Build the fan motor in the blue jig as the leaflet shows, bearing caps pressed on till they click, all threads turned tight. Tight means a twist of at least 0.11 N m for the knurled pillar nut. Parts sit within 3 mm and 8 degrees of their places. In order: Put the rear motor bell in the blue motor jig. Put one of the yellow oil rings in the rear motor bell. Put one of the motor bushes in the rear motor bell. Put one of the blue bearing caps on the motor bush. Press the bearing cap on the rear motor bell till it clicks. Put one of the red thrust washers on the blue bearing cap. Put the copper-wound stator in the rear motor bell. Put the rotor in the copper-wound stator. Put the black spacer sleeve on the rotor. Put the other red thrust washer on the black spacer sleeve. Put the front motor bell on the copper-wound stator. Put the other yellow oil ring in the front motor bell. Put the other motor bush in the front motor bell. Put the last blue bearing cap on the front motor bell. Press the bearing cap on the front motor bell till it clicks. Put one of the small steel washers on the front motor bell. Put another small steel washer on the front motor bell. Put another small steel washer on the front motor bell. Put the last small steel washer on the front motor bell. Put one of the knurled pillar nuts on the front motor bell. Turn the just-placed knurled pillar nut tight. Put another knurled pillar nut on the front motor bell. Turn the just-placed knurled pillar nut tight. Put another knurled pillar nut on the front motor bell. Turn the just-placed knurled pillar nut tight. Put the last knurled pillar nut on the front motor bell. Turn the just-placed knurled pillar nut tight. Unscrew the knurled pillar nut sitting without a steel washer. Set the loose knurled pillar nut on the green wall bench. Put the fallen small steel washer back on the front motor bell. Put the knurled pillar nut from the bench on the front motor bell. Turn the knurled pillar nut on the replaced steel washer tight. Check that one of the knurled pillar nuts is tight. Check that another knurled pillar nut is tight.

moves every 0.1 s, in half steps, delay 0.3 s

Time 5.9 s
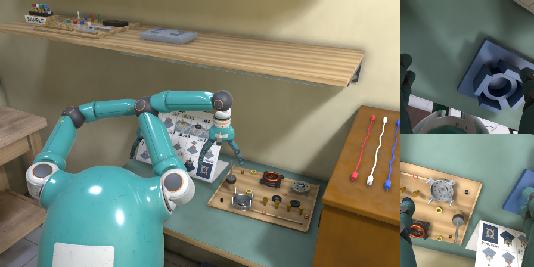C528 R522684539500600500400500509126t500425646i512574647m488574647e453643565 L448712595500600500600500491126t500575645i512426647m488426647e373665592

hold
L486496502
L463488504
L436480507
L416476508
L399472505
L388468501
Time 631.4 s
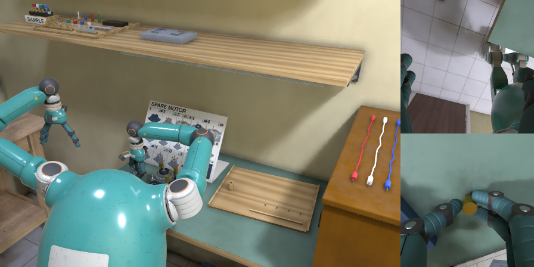C528 R433738597497600504436495577011t500486646i512513646m488514647e505679570 L362685577500600500598500479126t500575645i512426647m488426647e305662544

Rt500502499i500500499m500498499
Rt500505498i500498499m500495499
Ri500499499m500496499
Ri500498499
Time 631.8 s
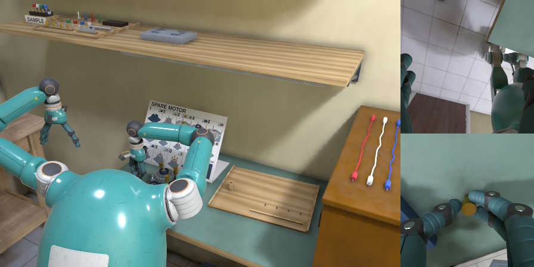C528 R433738597497600504436495577010t500485645i512510646m488515646e505679570 L362685577500600500598500479126t500575645i512426647m488426647e305662544

Rt500504499i500497499m500496499
Rt500505498m500495498
hold
R501488499t500505498m500494498
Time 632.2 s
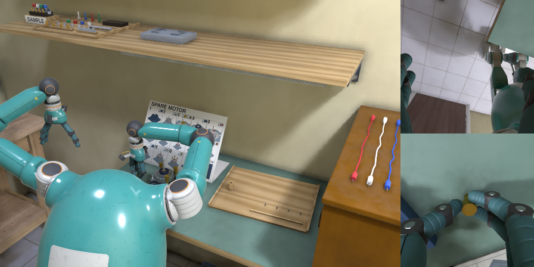C528 R433738597497600504436495577009t500486645i512509646m488514647e505679570 L362685577500600500598500479126t500575645i512426647m488426647e305662544

R503466497
R508444488i500497499
R519434470500502500500t500506498
R531428454m500494498e538452482
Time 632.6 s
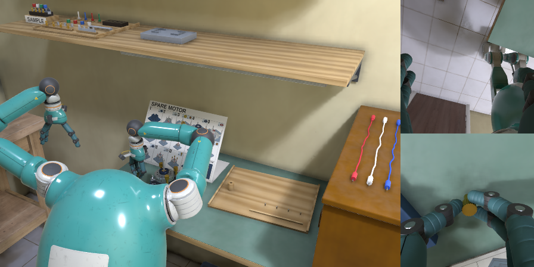C528 R433734596496600504436495577008t500486645i512509646m488514646e505677569 L362685577500600500598500479126t500575645i512426647m488426647e305662544

R542428439500502500500
R548430428500504500500t500506498m500493498
R551438425t500507497m500492497
R547450429499504499500i500496498
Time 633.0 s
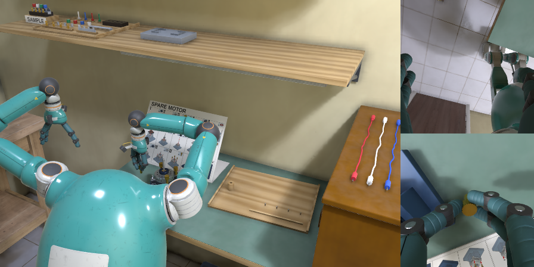C528 R441717585496600505437494578008t500487645i512508646m488514646e513668565 L362685577500600500598500479126t500575645i512426647m488426647e305662544

R541462437
R534480448
R526498461497502500500
R517506477i500498500e519498488
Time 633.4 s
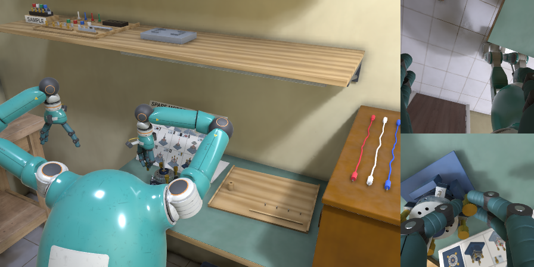C528 R450708570497600505439494579007t500487645i512508645m488514646e524661559 L362685577500600500598500479126t500575645i512426647m488426647e305662544

R508504491e509492492
Re501498499
hold
hold
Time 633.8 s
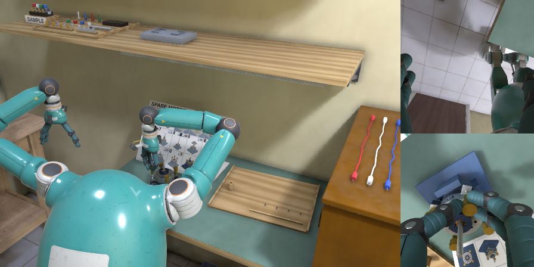C528 R454708566497600504440495580007t500487645i512508646m488514646e529660556 L362685577500600500598500479126t500575645i512426647m488426647e305662544

R497502500
R496506498
R497510497
R499510499
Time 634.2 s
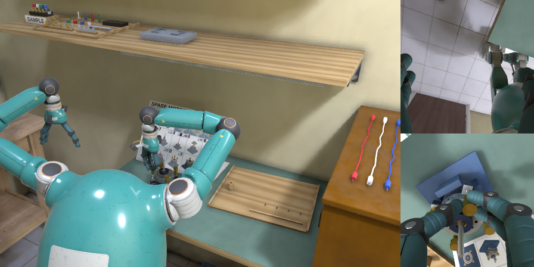C528 R453709566497600504440495580007t500487645i512508646m488514646e528660556 L362685577500600500598500479126t500575645i512426647m488426647e305662544

R500512500
R500512500
R500512500
R500510500
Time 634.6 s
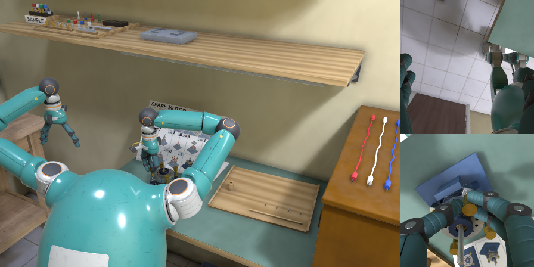C528 R453711566497600504440495580007t500487645i512508646m488514646e528661557 L362685577500600500598500479126t500575645i512426647m488426647e305662544

R500510500
R500512500
R500510500
R500500500
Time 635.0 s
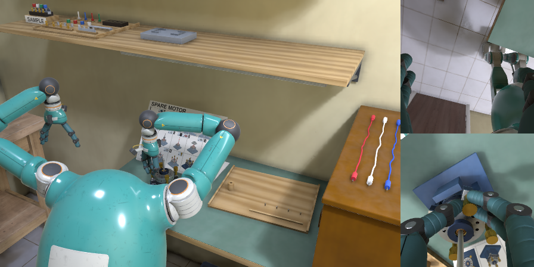C528 R453713566497600504440495580007t500487645i512508646m488514646e528663557 L362685577500600500598500479126t500575645i512426647m488426647e305662544

hold
hold
hold
hold
hold
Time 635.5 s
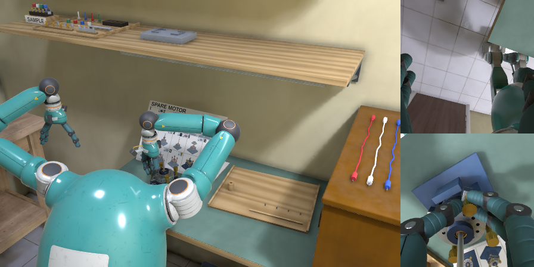C528 R453714566497600504440495580007t500487645i512508646m488514646e528663557 L362685577500600500598500479126t500575645i512426647m488426647e305662544

R496500501507544483500
R493500501515586468500t500510497i500495498m500489496
R490500501523602466500t500510496m500488495e413436510
R492502499529604472500t500511496
R494500500530602489500m500487495
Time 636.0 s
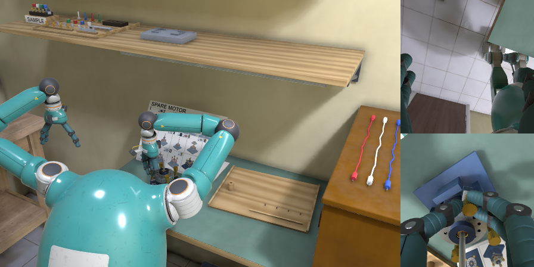C528 R453714566511599507466497594007t500487645i512507645m488514646e521658559 L362685577500600500598500479126t500575645i512426647m488426647e305662544

R497500500531600505500
R499500501532600512500m500485493e492470485
R499498501532600512500
R500498500531600510500
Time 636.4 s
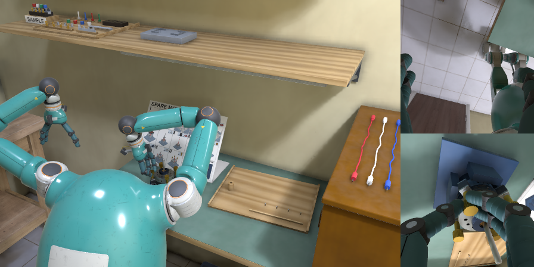C528 R452714566528595511531480593005t500489644i512506645m488515647e509649559 L362685577500600500598500479126t500575645i512426647m488426647e305662544

R500500500529600512500e494472484
R500500500532598512500
R501498499532598512500
R500498497530598513500e491472481
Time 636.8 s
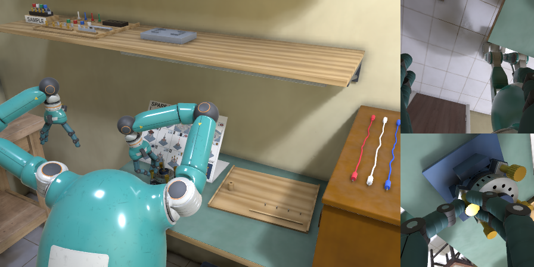C528 R452714567529595510590470532005t500489644i512507646m488515647e507643556 L362685578500600500598500479126t500575645i512426647m488426647e305662544

R499498499530600513500e495482488
R497498497532598512500e496494496
R497498497532598512500
R497500497530600513500t500509496m500487496e499498499
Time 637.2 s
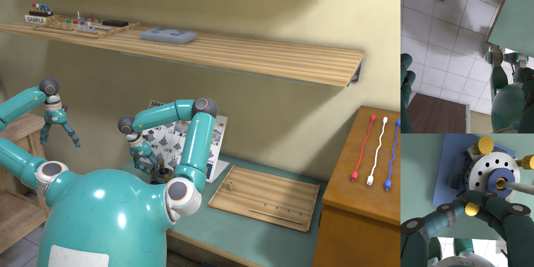C528 R452714567529595511591477466005t500489644i512507646m488515646e506638553 L362685578500600500598500479126t500575645i512426647m488426647e305662544

R496500498530600513500e500502503
R496500498530598513500e501506504
R496498498532598512500
R497498500532598512500e500500500
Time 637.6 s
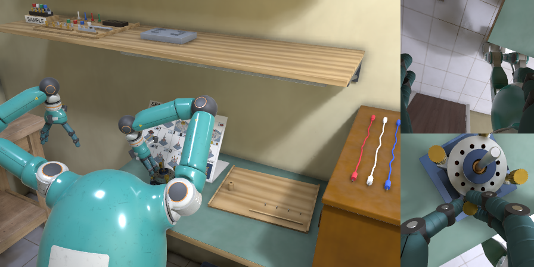C528 R453714567529595510535500406005t500488645i512506646m488514645e507637552 L362685577500600500598500479126t500575645i512426647m488426647e305662544

R497500500532598512500t500511495i500499499
R499500501532598512500e503504503
R497500503531592510500
R497500503521560508500
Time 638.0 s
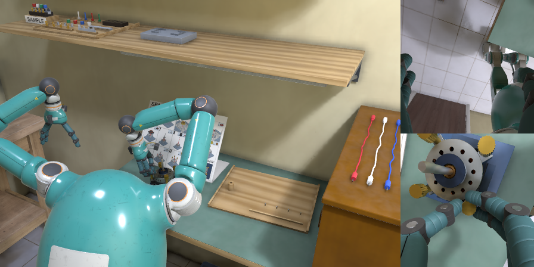C528 R453714567529595510462521410006t500487646i512505645m488513645e507637552 L362685577500600500598500479126t500575645i512426647m488426647e305662544

R497500503508522503500
Rt500513494i500501501
hold
hold
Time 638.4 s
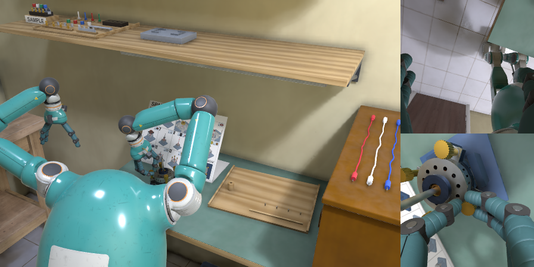C528 R453714567529595510426529439006t500486646i512505644m488513645e507636551 L362685577500600500598500479126t500575645i512426647m488426647e305662544

R500500500500500500500
hold
hold
hold
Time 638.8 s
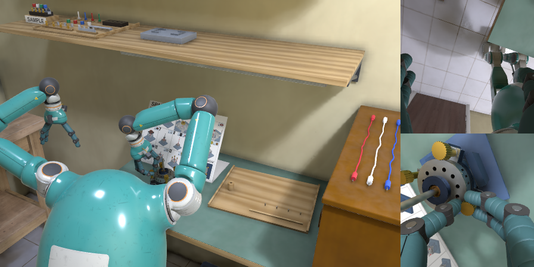C528 R453714567529595510426529439006t500486646i512505645m488513645e507636551 L362685577500600500598500479126t500575645i512426647m488426647e305662544

R497500500t500512495m500490497
R496500501499490499500t500505498m500496499
R496500501486450493500t500499500m500501500
R496500501472410490500t500498500i500502500m500502500
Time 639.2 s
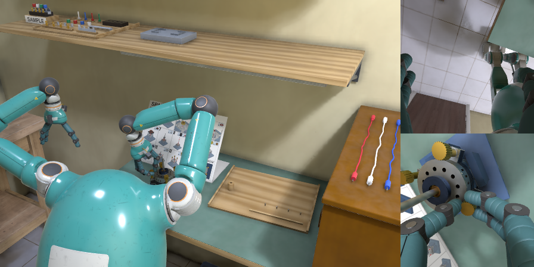C528 R453714567529595510427529438006t500486646i512505645m488513646e507636552 L362685577500600500598500479126t500575645i512426647m488426647e305662544

R494502502467390487500t500498499i500504500m500504500
R494502502465386485500t500497499i500505500m500504500
R496502501465384485500t500494499i500513500m500508500e502526517
R497500500464384486500i500515501m500505501
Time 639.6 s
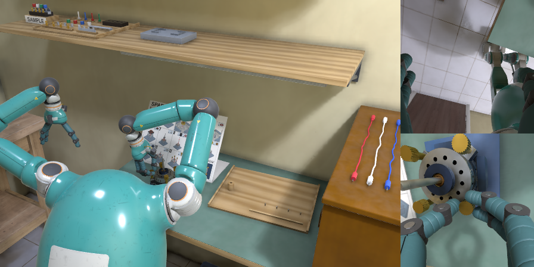C528 R453714567529595511482516403013t500482646i512508645m488515646e508641555 L362685577500600500598500479126t500575645i512426647m488426647e305662544

R497500500464386486500t500497500i500514501
R499502499464388486500i500505501
R499502499465388485500i500500501
R499500499467386487500i500498500e502524511
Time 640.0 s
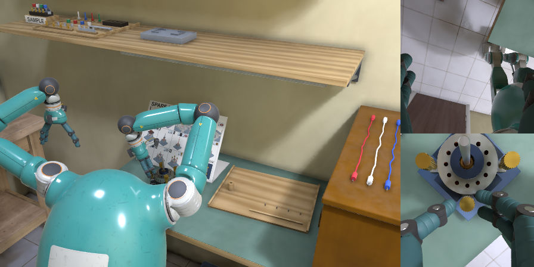C528 R452714567529595511554493416028t500477645i512522646m488521646e509648559 L362685577500600500598500479126t500575645i512426647m488426647e305662544

R500500497465388488500i500498500e500502500
R501500499464388486500e500500500
R500500497465386485500e502512506
R500500497464386486500t500504500i500496500m500496500e500500500
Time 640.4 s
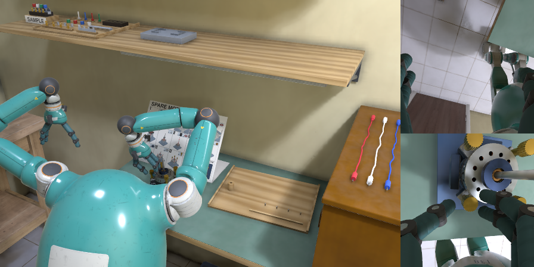C528 R452714566528595511596472499028t500477646i512522647m488521646e509652561 L362685577500600500598500479126t500575645i512426647m488426647e305662544

R501500499464386486500t500505500i500495500m500495500
R501498499465386488500t500505500i500495500m500495500e502494496
R501502499465388488500t500505500i500495500m500495500e500496497
R503498500467388487500t500505500i500495500m500495500
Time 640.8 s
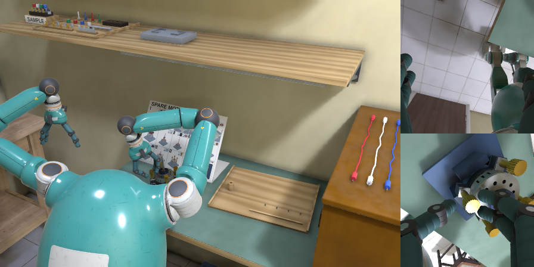C528 R452714566529595510558474577021t500481645i512518647m488518647e509653561 L362685577500600500598500479126t500575645i512426647m488426647e305662544

R501500499465386485500t500505500i500495500m500501500e503506503
R500502500467394487500t500505500i500499500m500501500e500500500
R500500500479434492500t500505500
R500500500496484498500t500501499i500498499m500498499e501516507
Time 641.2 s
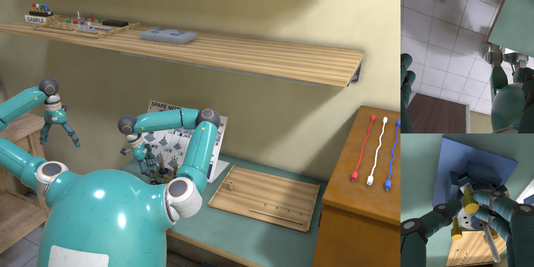C528 R452714566529595511488492599013t500486645i512515647m488515647e510654561 L362685578500600500598500479126t500575645i512426647m488426647e305662544

R500500500512542505500t500504498i500495498m500494498
R499500501528590510500t500507496i500492497m500491497
R497500500535612512500t500510495i500492497m500490496e495466486
R499500499536614514500t500506498i500495499m500493498
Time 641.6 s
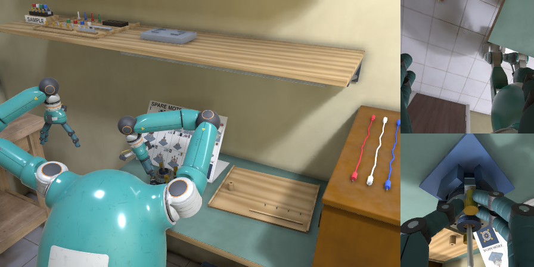C528 R452714566528595511472497596010t500488645i512513646m488516647e510655562 L362685577500600500598500479126t500575645i512426647m488426647e305662544

R500498500536614514500
R500498500535614515500i500495498m500492497e497470484
R500498503536612514500t500507497i500494497
R501498501536612514500t500508497i500493497m500491497
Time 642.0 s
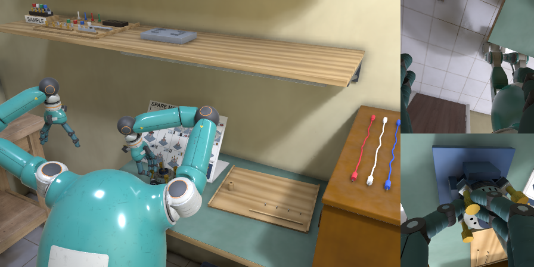C528 R452714566529595511553475581008t500489645i512512647m488516647e509649559 L362685577500600500598500479126t500575645i512426647m488426647e305662544

R500500500536614514500t500509496m500491497e493466480
R500500500536614514500
R501498499533612513500
R501498499535614515500e491466478
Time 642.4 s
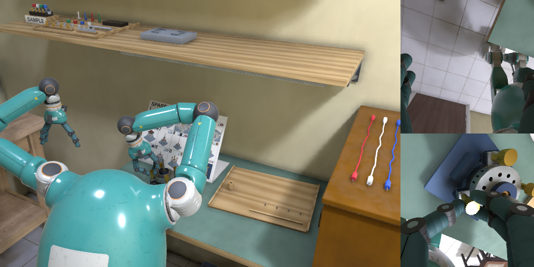C528 R452714567529595511596472495007t500489645i512512647m488515646e507642556 L362685578500600500598500479126t500575645i512426647m488426647e305662544

R500498497536614514500
R500498497535612512500
R499498496533610513500e486468475
R497498497535610515500m500495499e491480484
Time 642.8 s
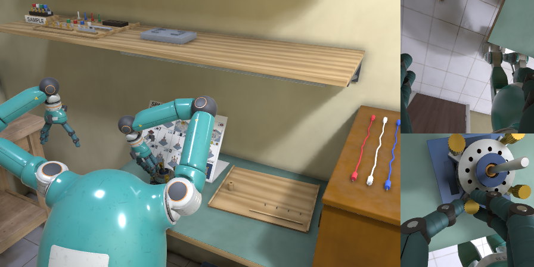C528 R452714567529595511559491420007t500488645i512511647m488513646e505635551 L362685578500600500598500479126t500575645i512426647m488426647e305662544

R497498497535606512500
R497498497533606513500e493492493
R497500497533608513500e501502501
R496498498535606515500
